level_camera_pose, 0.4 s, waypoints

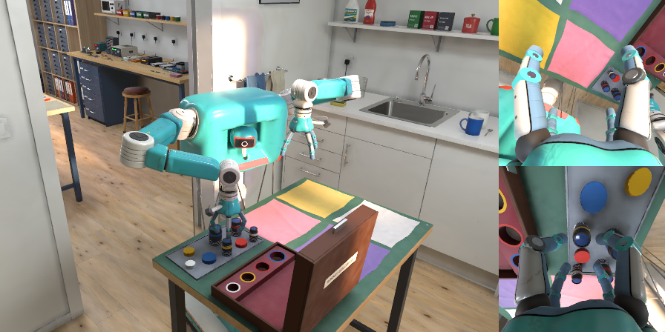R -53 746 1144, -1 100 1, -7 -1 100, 58, tips 0 -36 123, 35 0 123, 0 35 123, -35 0 123. L 192 529 1341, 0 100 0, 51 0 -86, 126, tips 0 73 123, 73 0 123, 0 -73 123, -73 0 123. Base. Camera 847, 1 41 91, 100 -2 0
R487687536499600501493499600058t500500500i500500500m500500500r500500500 L548632585500600500551500414126t500500500i500500500m500500500r500500500 B500500500

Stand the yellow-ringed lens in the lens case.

R486700536499600500494500600058
